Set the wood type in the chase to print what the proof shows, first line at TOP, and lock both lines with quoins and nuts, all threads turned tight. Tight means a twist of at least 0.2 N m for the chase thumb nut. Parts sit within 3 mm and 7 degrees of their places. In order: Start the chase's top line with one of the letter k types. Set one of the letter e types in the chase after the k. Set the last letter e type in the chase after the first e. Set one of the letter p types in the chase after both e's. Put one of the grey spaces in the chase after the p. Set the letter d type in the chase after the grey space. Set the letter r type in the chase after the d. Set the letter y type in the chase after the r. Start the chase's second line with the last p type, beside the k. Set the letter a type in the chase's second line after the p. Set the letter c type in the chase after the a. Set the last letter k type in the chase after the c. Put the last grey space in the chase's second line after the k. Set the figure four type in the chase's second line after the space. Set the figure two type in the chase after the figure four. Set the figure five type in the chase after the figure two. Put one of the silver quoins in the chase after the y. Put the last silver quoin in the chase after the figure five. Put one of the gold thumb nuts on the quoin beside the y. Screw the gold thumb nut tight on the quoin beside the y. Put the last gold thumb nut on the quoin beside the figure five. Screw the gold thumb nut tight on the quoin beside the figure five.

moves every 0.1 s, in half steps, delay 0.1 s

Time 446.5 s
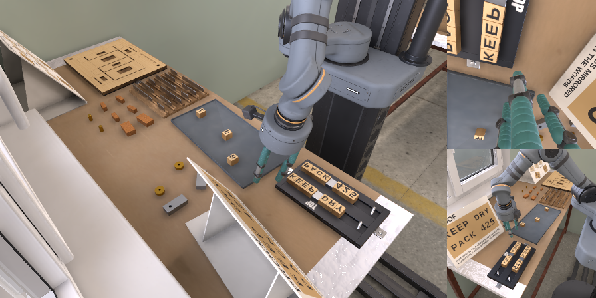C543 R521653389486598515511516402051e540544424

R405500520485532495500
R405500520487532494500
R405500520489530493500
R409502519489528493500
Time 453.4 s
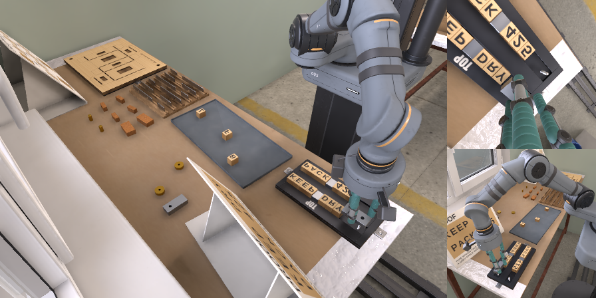C543 R572655359515598514572480566038e560553400

R498506501
R503504501
R503502503
R503502503
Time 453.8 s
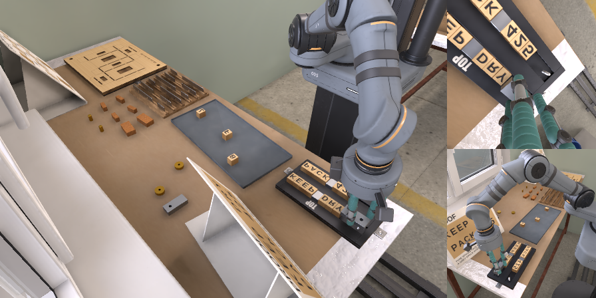C543 R572656359515598513572480566038e559553401

R503502503499500503500
R501504504493500509500
R501504502485500516500
R501500502488500513504
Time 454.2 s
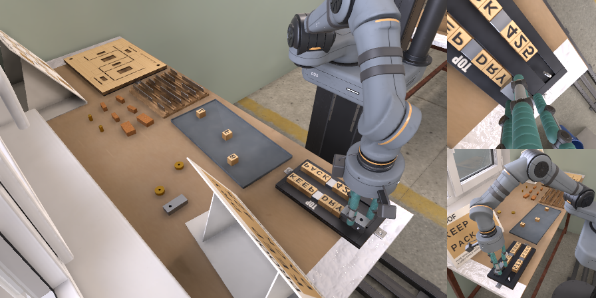C543 R573657360511599508573487567038e561552402

hold
R499500498
hold
hold
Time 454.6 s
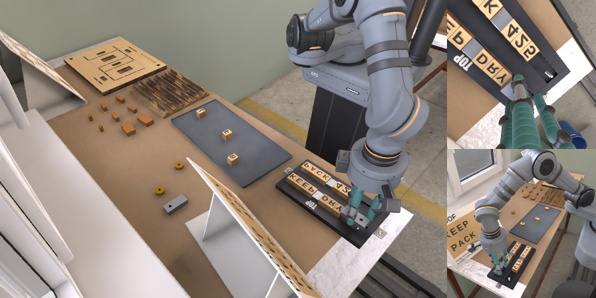C543 R573657360507600505574492567038e563550405

hold
R500500500
hold
R498506501
R496514499498500501500
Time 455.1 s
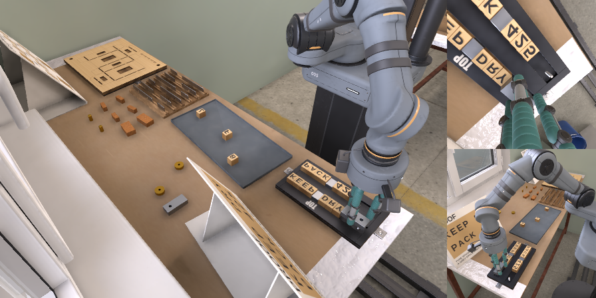C543 R573657360507600505574492567038e563550405

R496514499
R496512499
R495510498
R495510498499502503500
